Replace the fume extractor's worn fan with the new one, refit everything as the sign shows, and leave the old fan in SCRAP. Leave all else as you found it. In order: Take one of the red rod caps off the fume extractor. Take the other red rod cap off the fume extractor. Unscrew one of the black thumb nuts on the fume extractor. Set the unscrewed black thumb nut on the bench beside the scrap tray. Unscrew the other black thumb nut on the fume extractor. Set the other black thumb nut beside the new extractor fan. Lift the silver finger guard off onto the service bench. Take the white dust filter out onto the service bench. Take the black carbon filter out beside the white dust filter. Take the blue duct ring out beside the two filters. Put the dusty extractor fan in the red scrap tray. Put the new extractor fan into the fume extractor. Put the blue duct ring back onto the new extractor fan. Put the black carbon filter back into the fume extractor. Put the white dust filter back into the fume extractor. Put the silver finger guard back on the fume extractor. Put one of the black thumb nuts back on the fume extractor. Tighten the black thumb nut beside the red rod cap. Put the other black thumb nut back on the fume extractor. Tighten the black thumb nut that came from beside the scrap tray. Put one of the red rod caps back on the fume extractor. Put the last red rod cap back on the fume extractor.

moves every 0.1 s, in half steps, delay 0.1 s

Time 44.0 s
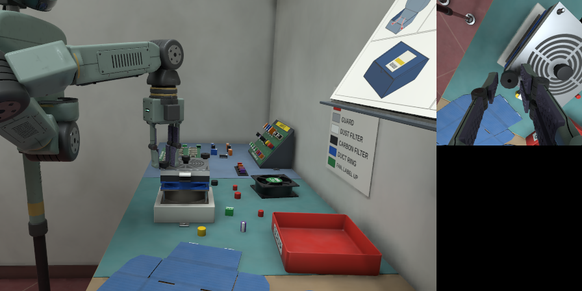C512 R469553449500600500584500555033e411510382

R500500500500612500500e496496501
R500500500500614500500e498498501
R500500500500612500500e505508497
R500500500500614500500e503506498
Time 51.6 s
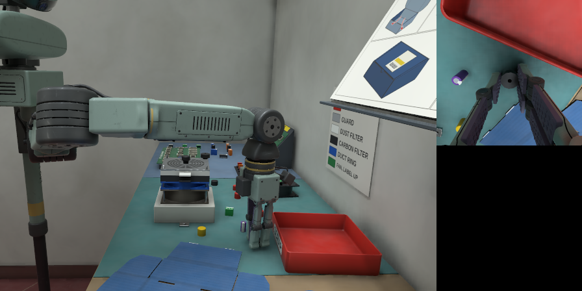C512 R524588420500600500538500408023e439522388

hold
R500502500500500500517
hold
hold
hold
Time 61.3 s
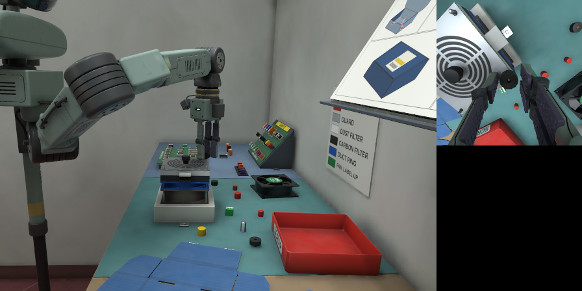C512 R493555477500600500564500577032e449509400

R500500500499612498500e500502500
R500500500500610500500e497498500
R500500500500612500500e502502499
R500500500500610500500e500498500
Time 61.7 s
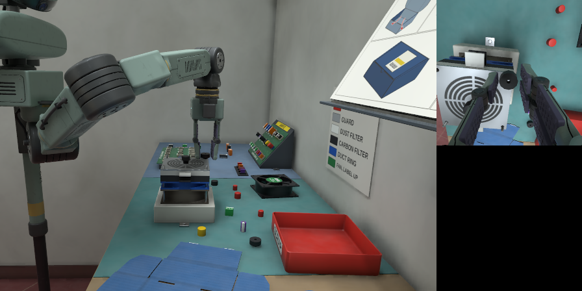C512 R493555477500600500600500507032e449509400

R500500500500610500500e500500500
R500500500500612500500e500502500
R500500500500610500500e497498500
R500500500500610500500e500500500
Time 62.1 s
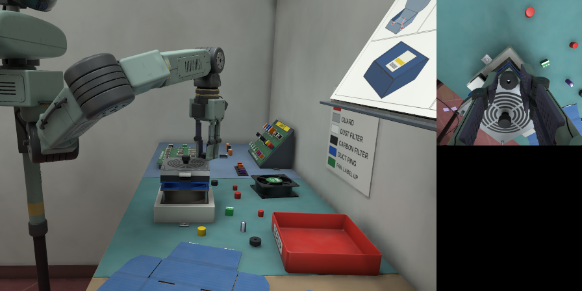C512 R493555477500600500574500433032e449509400

R500500500500612500500e500498500
R500500500500612500500e500500500
R500500500500610500500e502504499
R500500500500610500500e498498501
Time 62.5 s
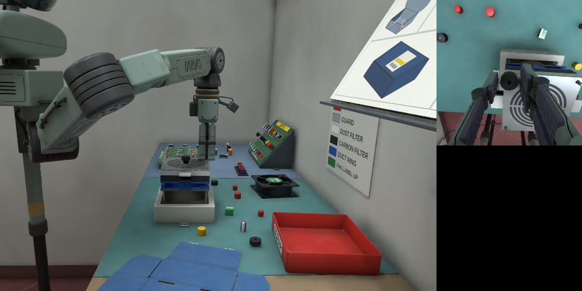C512 R494555477500600500503500400032e449509400

R500500500500612500500e501500502
R500500500500612500500e498496501
R500500500500610500500e500500500
R500500500500610500500e503502500
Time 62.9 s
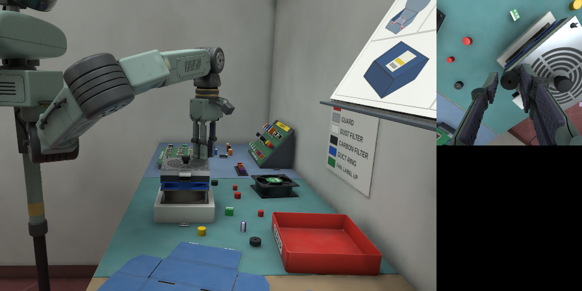C512 R494555477500600500430500429032e448509400

R500500500500610500500e498496501
R500500500500596500485
R500500500500522500500
R500498500500438500500e519534496
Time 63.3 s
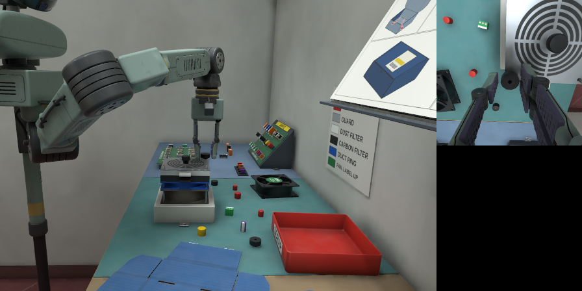C512 R493555477500600500400500497032e447507401

R500500500500396500500
R500500500500386500500
R502500499500388500500e519534499
R502500499500386500492e512522499
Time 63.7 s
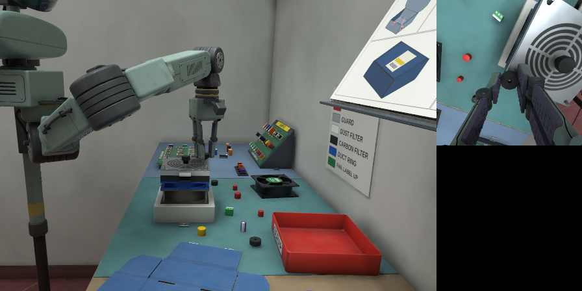C512 R493555477500600500418500442024e452515400

R502500499500386500500e503504500
R502500499500388500500e503504500
R502502499500390500500e497496500
R502502499500386500500e497496500
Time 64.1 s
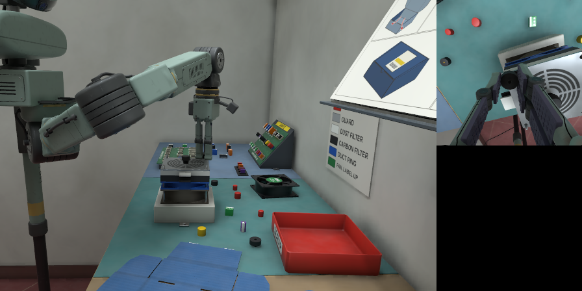C512 R493555477500600500486500401023e453518400

R502502499500388500500e497496500
R502502499500388500500e502506499
R502502499500390500500e502504499
R502502499502390499500e497496500
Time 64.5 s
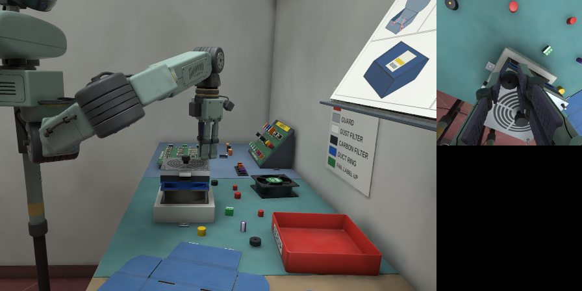C512 R493555477500600500564500423023e453517400

R502502499502386499500e499500498
R503502498500388500500e497496500
R504502499500388500500e500500500
R503502500500388500500e497496500
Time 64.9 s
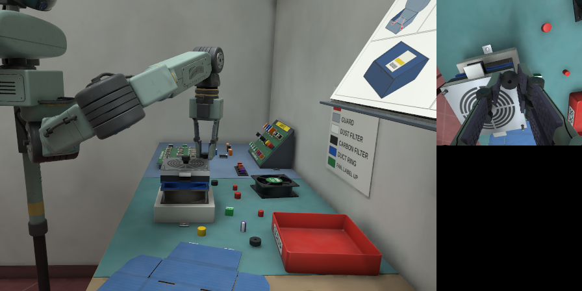C512 R493554477500600500600500493023e453517400

R503502500500386500500e503504500
R503502500500388500500e502504499
R503502500500386500500e499498498
R503502500500386500500e500500500
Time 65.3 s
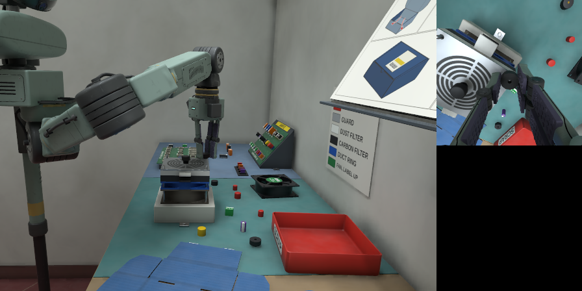C512 R493554477500600500574500568023e453518400

R503502500500388500500e497496500
R503502500500388500500e503506500
R503502500500390500500e500500500
R503502500500388500500e504510499
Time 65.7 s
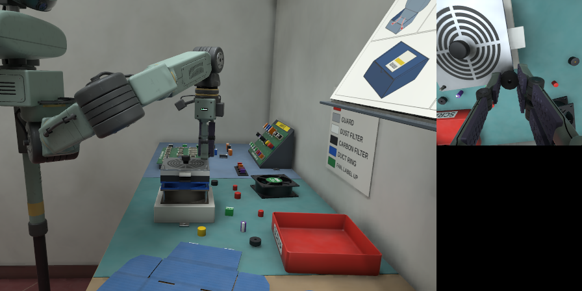C512 R493554477500600500500500600023e453518400

R503502500500386500500e504508499
R503502500500396500500e504508499
R501502502500432500500
hold
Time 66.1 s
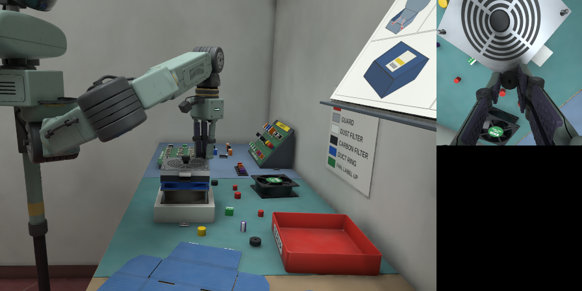C512 R493554477500600500429500570023e454519400

R501502502500496500500
hold
R503502500500508500510
R501502502500546500509
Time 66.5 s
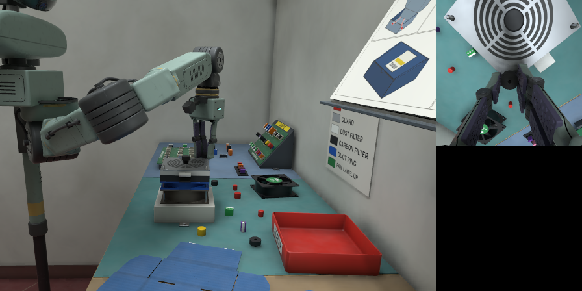C512 R493554477500600500421500561023e455520400

R500502500500588500500e476458497
R499500498500606500500
R500498500500612500500
R500500500500612500500e484474502
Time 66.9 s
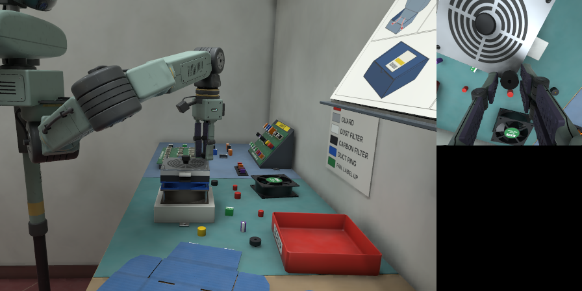C512 R493555477500600500462500592032e451513400

R500500500500610500500e490488500
R500500500502610499500e496498498
R500500500500614500500e500502497
R500500500500612500500e499500498
